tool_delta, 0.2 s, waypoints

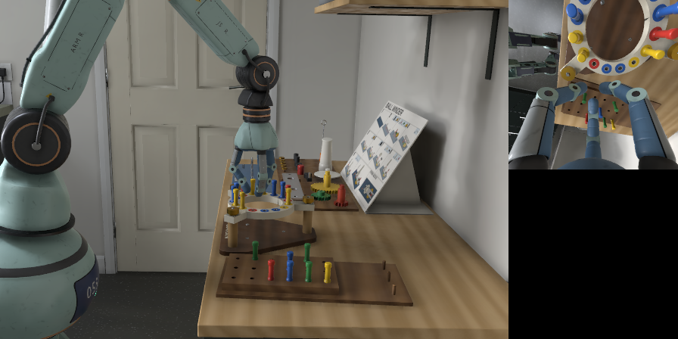R 10 334 1129, 1 100 0, 97 -1 -24, 22, tips 0 -19 146, 16 9 146, -16 10 146. Base. Camera 485, 0 25 97, 100 -2 0

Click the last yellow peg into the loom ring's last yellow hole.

R468539510500500508503t500499500i501501500m499501500 B500500500
